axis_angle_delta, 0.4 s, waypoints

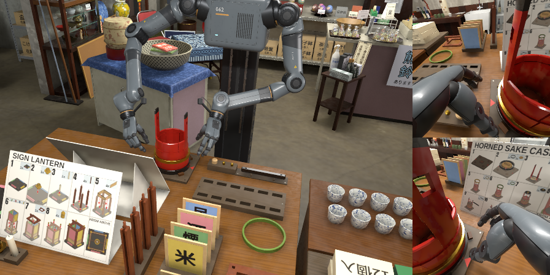R 499 -284 113, -14 50 -85, 99 13 -8, 33, tips 17 12 124, 27 80 125, 6 44 75, -13 41 66. L 421 -50 117, 15 -45 -88, -89 -44 8, 96, tips 17 12 122, 29 -105 124, 6 -98 125, -13 -40 67. Base. Camera 1661 328 938, -82 -23 -51, -29 96 4

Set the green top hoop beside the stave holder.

right position: 0.3 -0.9 0.4; rotation: -0.32 0.81 -0.49 0.6; gripper: 3.3; thumb: 0.0 0.0 0.0; index: 0.0 0.0 0.0; middle: 0.0 0.0 -0.1; ring: 0.0 0.0 0.0
left position: 0.6 0.6 0.2; gripper: 8.9; thumb: 0.0 -0.7 0.2; index: -0.1 0.8 0.1; middle: 0.0 0.3 -0.1; ring: 0.0 0.0 -0.1
base: 0.0 0.0 0.0
